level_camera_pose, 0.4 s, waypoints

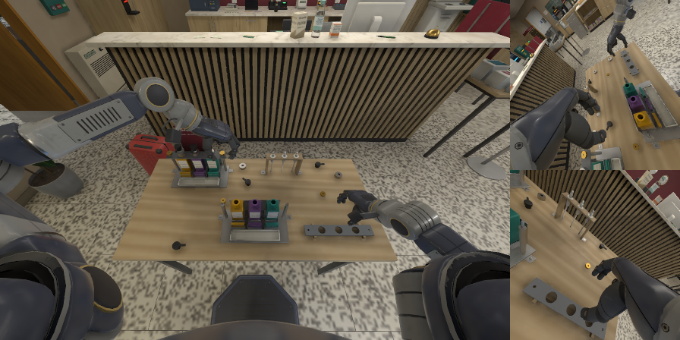R 328 573 259, 0 100 1, -5 -1 100, 67, tips 15 6 125, 24 88 126, 6 88 126, -10 40 66, -21 39 60. L -102 394 365, 0 100 0, -97 0 -25, 38, tips 15 -20 124, 24 -73 125, 6 -73 125, -10 -40 66, -21 -39 59. Base. Head 0 52. Camera 725, 0 79 62, 100 0 0
R582643315500600501495499600067t500500500i500500500m500500500r500500500l500500500 L475599341500600500403500475038t500500500i500500500m500500500r500500500l500500500 B500500500 E500500

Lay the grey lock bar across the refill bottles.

R587666310500600500495500600067 L467600347500600500434500425038m501500500r500500499l501500499
